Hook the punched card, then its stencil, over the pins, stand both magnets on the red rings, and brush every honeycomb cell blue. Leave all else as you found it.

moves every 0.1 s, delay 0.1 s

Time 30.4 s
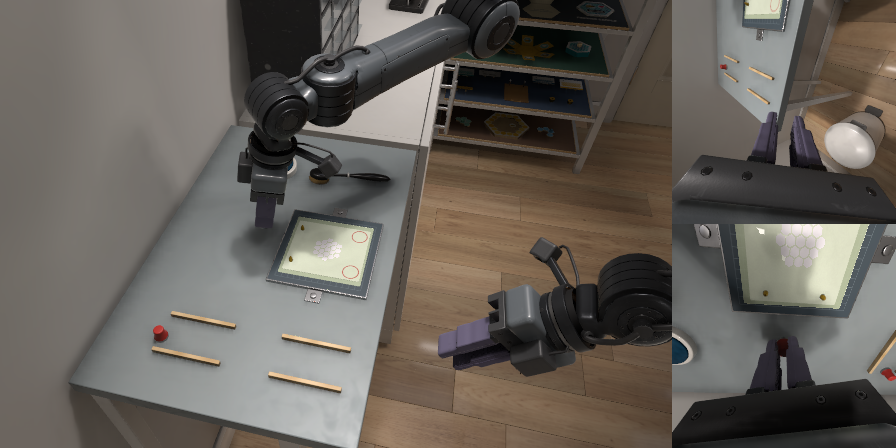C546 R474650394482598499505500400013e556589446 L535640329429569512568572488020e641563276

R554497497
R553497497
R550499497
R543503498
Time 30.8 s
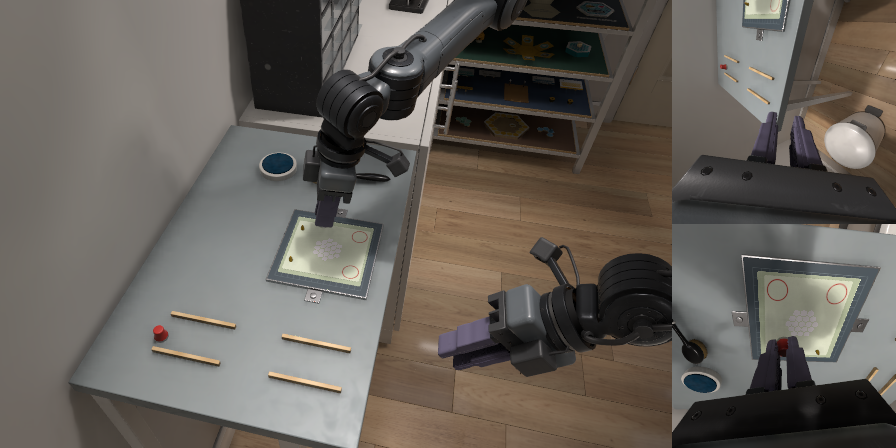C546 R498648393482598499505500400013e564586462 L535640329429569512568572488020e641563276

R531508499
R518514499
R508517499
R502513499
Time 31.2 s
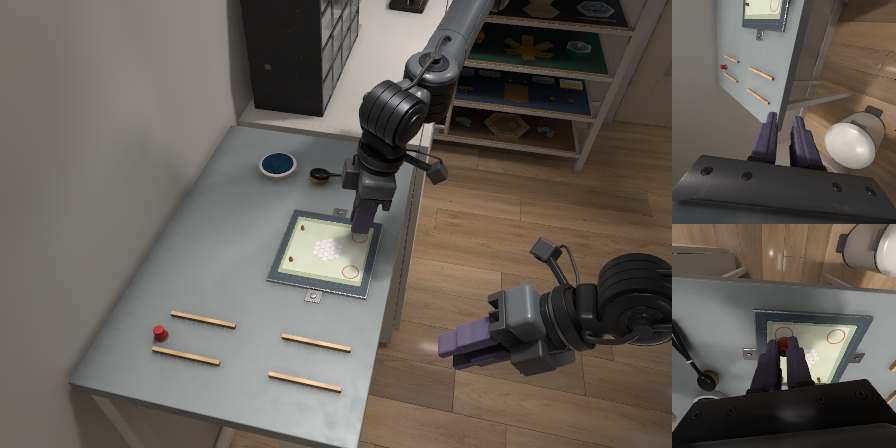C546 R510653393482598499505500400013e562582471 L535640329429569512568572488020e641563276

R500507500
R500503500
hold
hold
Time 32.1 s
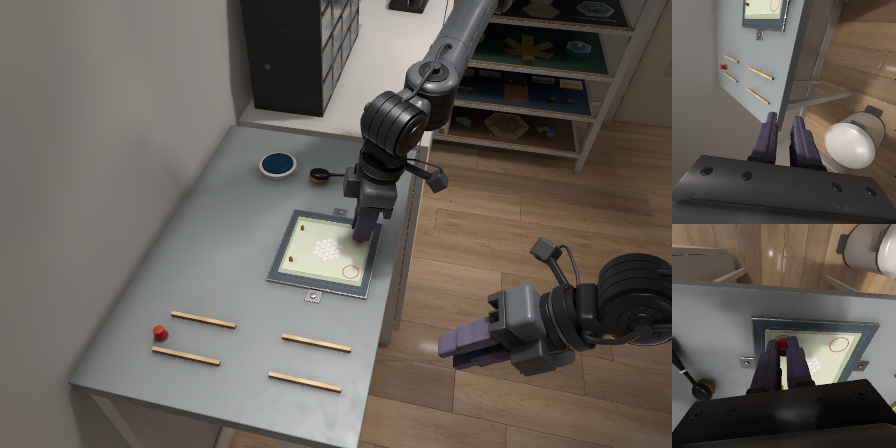C546 R510656393482598499505500400013e563583470 L535640329429569512568572488020e641563276

hold
hold
hold
hold
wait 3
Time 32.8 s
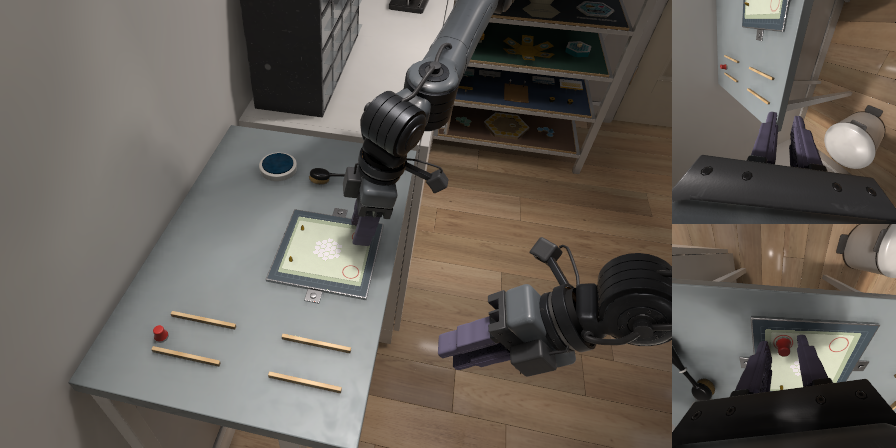C546 R510656393482598499505500400035e563583470 L535640329429569512568572488020e641563276

hold
R500495500
R500486500
R495483498500497500500
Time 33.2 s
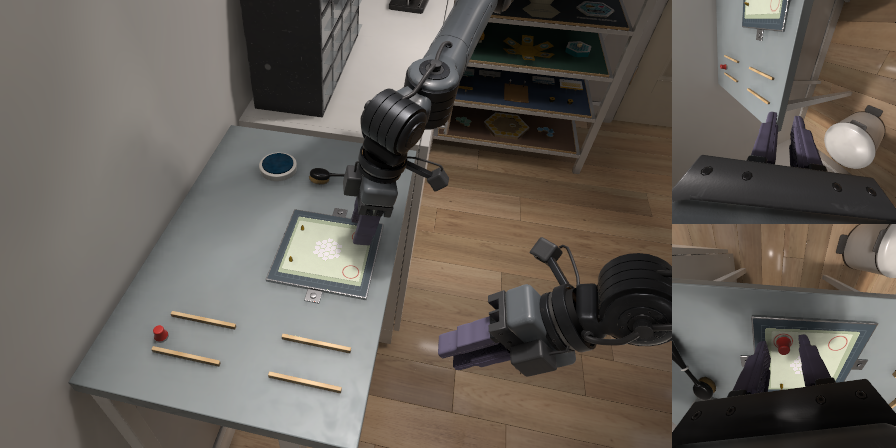C546 R510655393482598499505500400038e563583470 L535640329429569512568572488020e641563276

R488484493500493499500
R478489485501488499500
R468495479501482499500
R460499475500478499500
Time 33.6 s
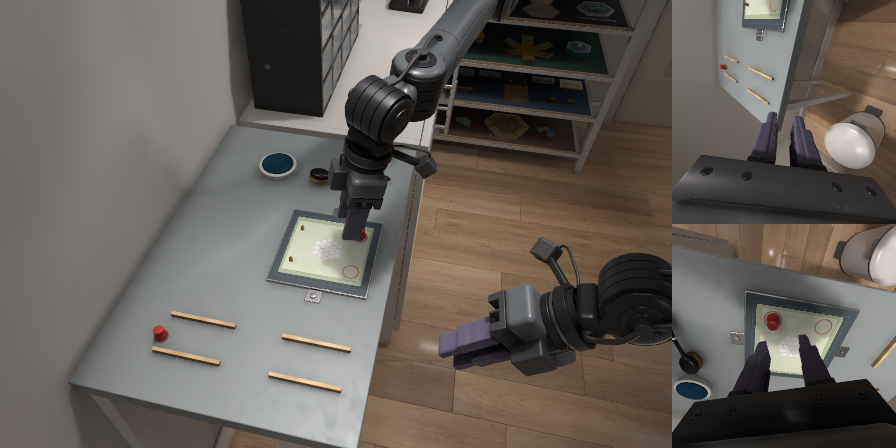C546 R505649390484599498515500401038e563584466 L536640329429569512568572488020e641563276

R458500472500477499500
R457499472500476499500
R455499473500476499500
R456499472500477500500
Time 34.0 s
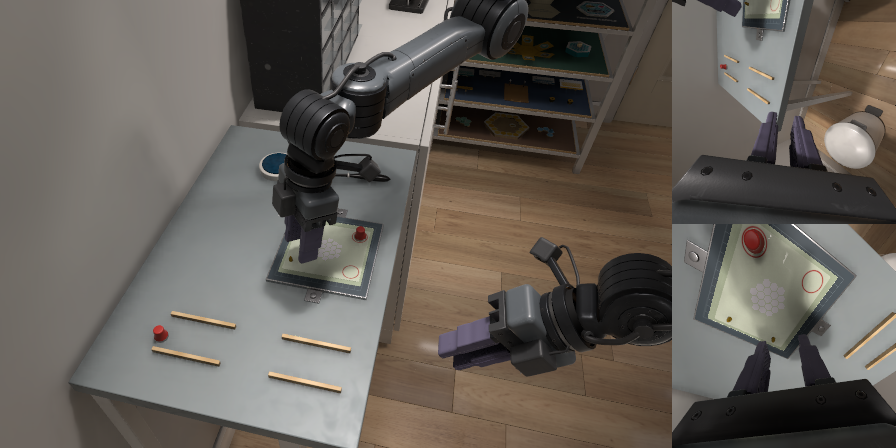C546 R487648378487599493548500413038e559589445 L535640329429569512568572488020e641563277

R456499472500478501500
R456499473500479500500
R456499473499480500500
R456498472499480501500
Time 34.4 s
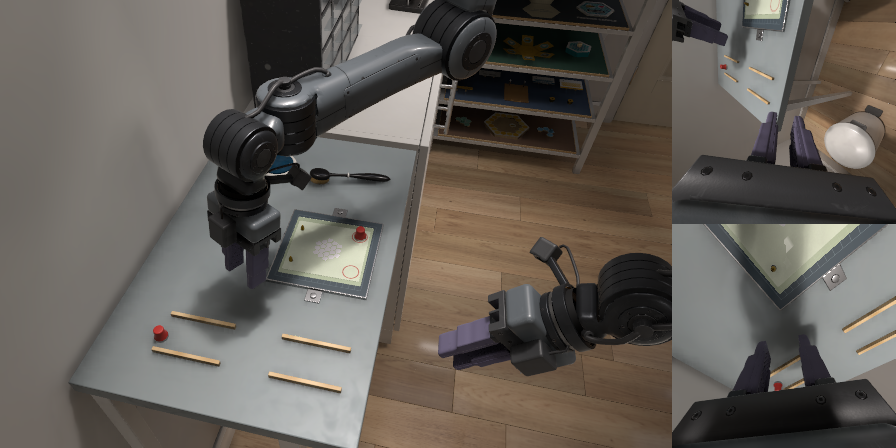C546 R465648363491599489578500437038e543588427 L535640329429569512568572488020e641563277

R457499473499480501500
R459500474499481501500
R464502478499483501500
R471504482499485501500
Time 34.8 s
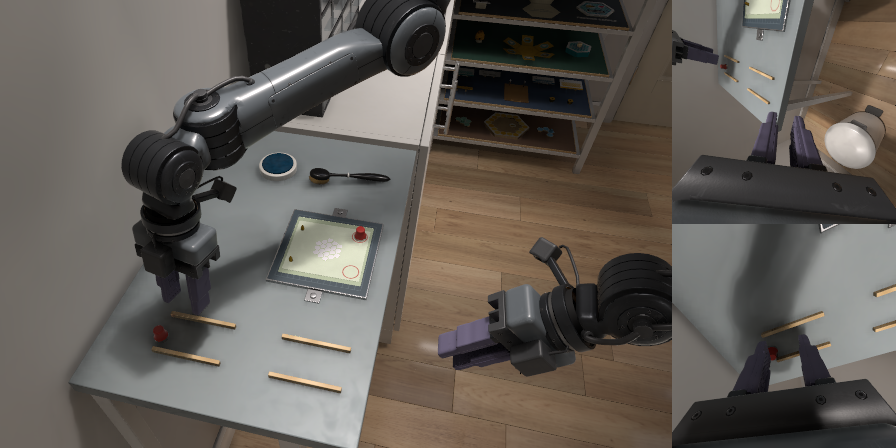C546 R447648351494599485593500463038e522579415 L535640329429569512568572488020e641563277

R479506487499488500500
R487506492499492500500
R495503497
hold
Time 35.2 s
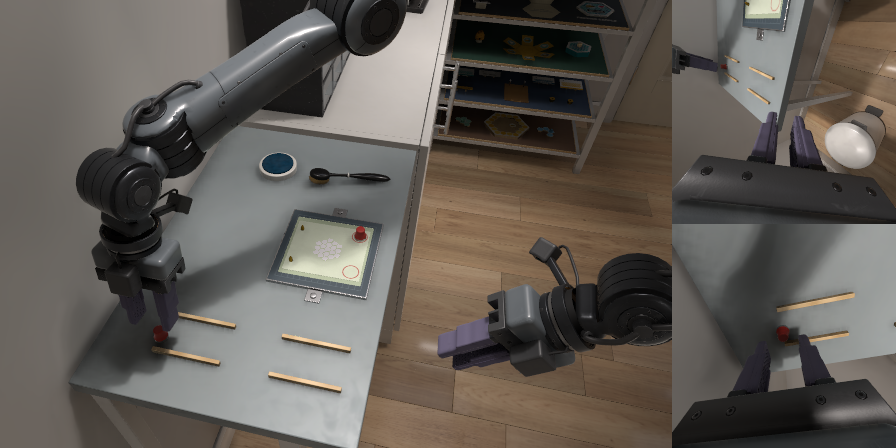C546 R439650346496598483598500479038e507568408 L535640329429569512568572488020e641563277

hold
hold
R500505500
R500510500
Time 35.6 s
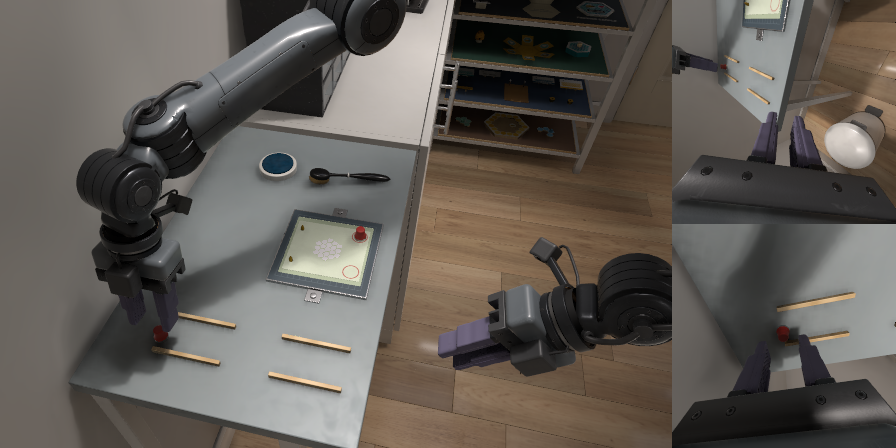C546 R439650346496598483598500478038e507568408 L535640329429569512568572488020e641563276

R500512500
R500512500
R500511500
R500509500
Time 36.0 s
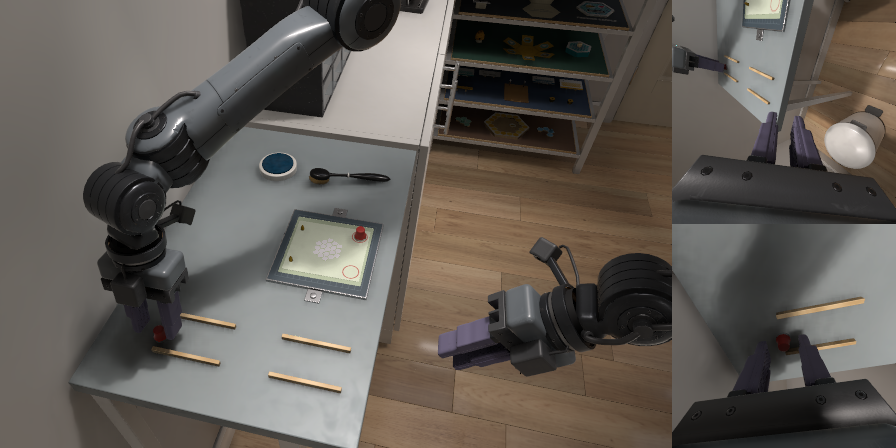C546 R439656346496598483598500478038e505566406 L535640329429569512568572488020e641563276

R500505500
R500502500
hold
hold
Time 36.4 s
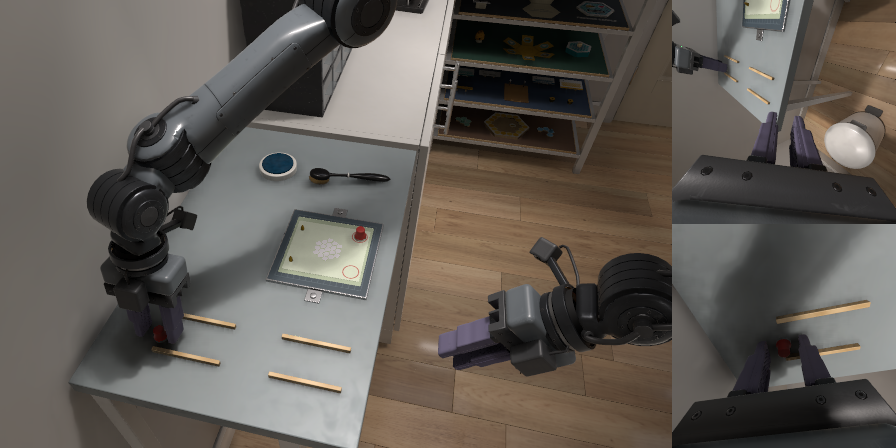C546 R439658346496598483598500478038e504564405 L535640329429569512568572488020e641563276

R500500500500500500462
hold
hold
hold
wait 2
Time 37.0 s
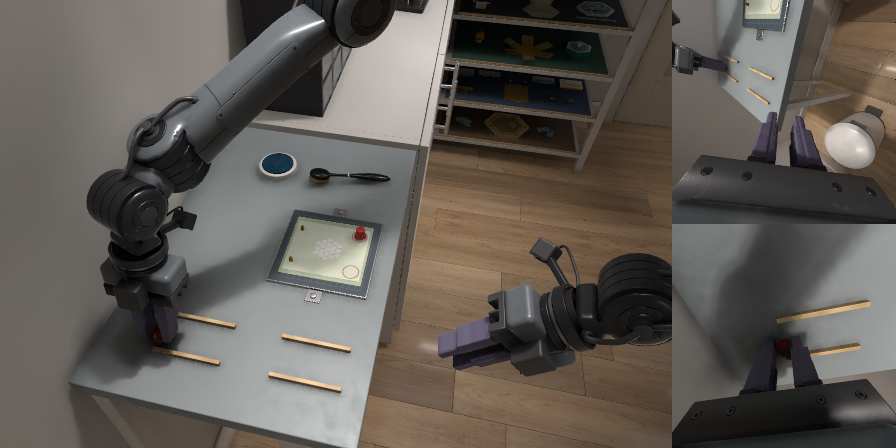C546 R439658346496598483598500478016e504564405 L535640329429569512568572488020e641563276

hold
hold
R500498500
R500491500
R503484501
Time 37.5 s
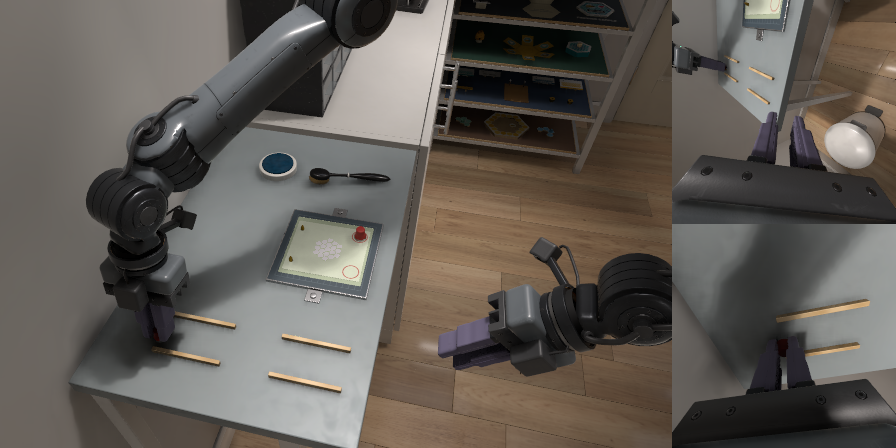C546 R439657346496598483598500478013e504564405 L535640329429569512568572488020e641563276

R513484506
R526490511
R538495516
R546497518
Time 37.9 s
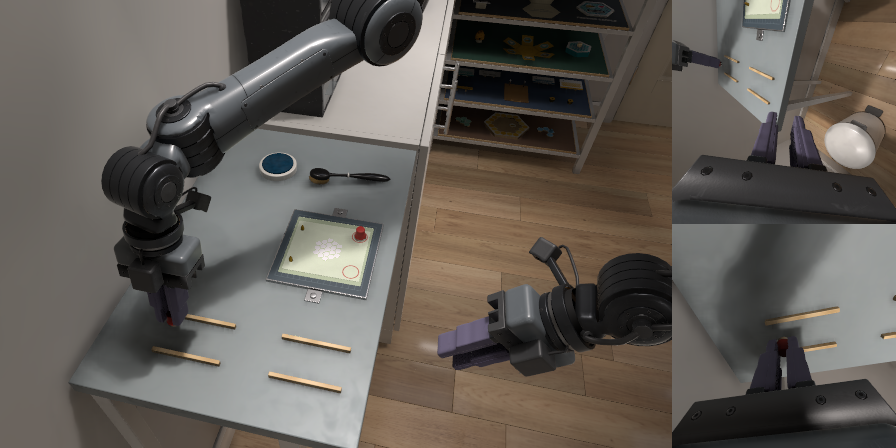C546 R446651349496598483598500478013e513574412 L535640329429569512568572488020e641563276

R549498520
R550498521
R549498520
R549499520
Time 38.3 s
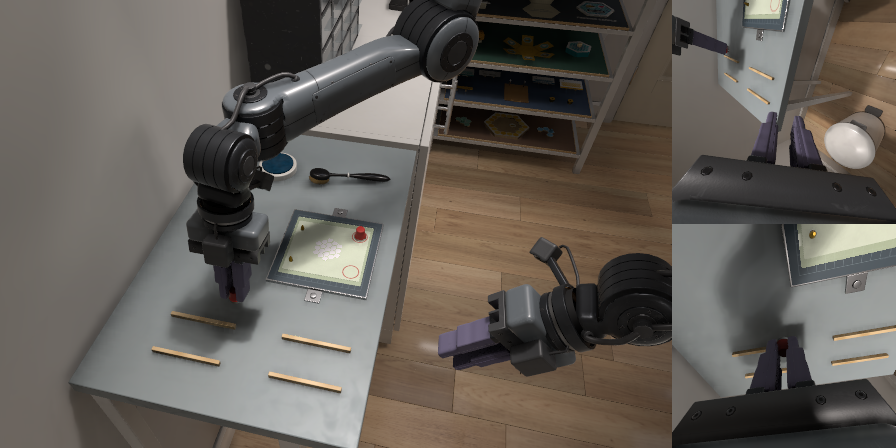C546 R468649358496598483598500478013e535586422 L535640329429569512568572488020e641563276

R550499520
R550498520
R548498519
R545499518
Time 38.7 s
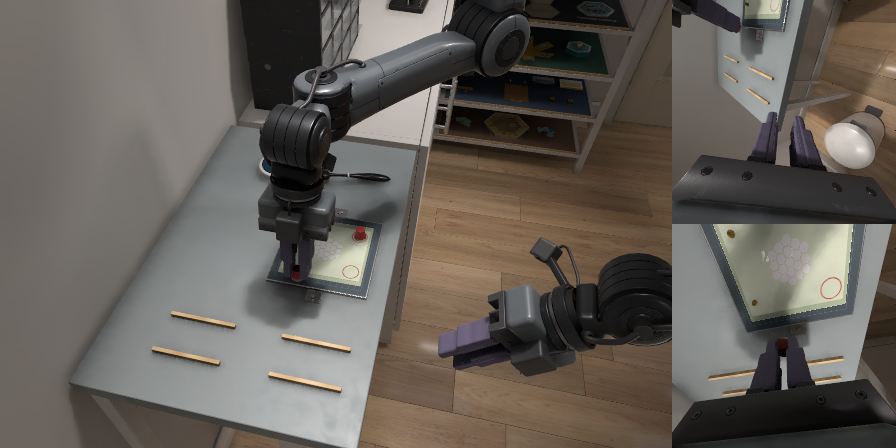C546 R489648367496598483598500478013e556590432 L535640329429569512568572488020e641563276

R538503515
R531508512
R519513508
R509516504
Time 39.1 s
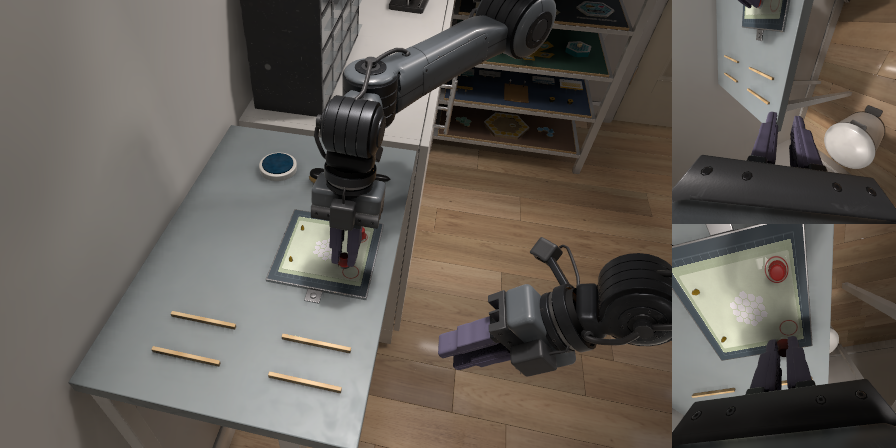C546 R505650374496598483598500478013e569589444 L535640329429569512568572488020e641563276

R503514501
R500510500
hold
R500501500
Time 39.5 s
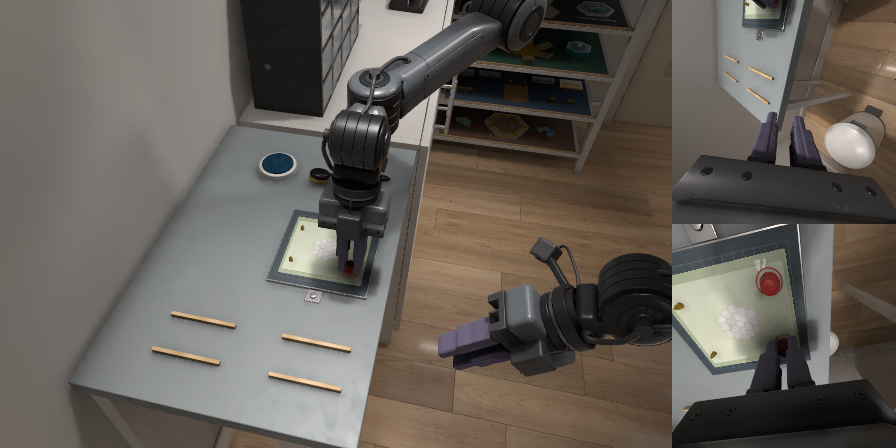C546 R506656375496598483598500478014e567588449 L535640329429569512568572488020e641563276

hold
hold
R499502501500499500523
hold
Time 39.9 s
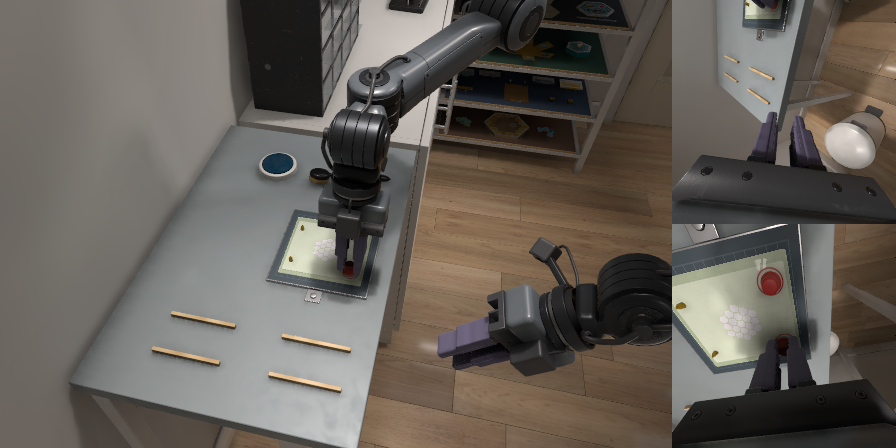C546 R506655375496598483598500478014e567588449 L535640329429569512568572488020e641563276

hold
hold
hold
hold
